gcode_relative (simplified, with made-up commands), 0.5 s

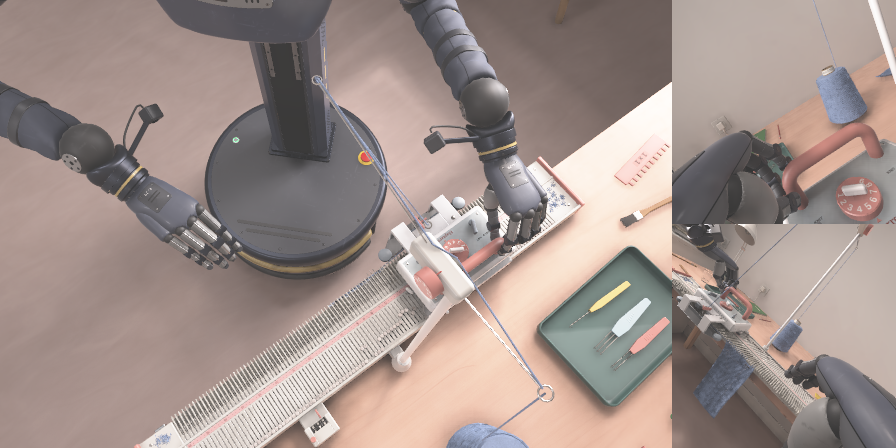R 413 -8 877, 18 38 -91, 39 82 42, 96, tips 15 -12 123, 21 106 124, 4 106 125, -12 107 122, -28 104 102. L 341 456 858, 44 11 -89, -71 -57 -42, 5, tips 18 -35 123, 27 -63 126, 5 -47 121, -12 -54 122, -28 -56 109. Camera 673 252 1721, -35 -7 -94, -16 99 -2

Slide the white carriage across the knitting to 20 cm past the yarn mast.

T1 G91 G1 X0.0 Y-0.1 Z0.0
T2 G91 G1 X69.8 Y-68.6 Z0.0 A0.0 B0.0 C0.0 S0.0
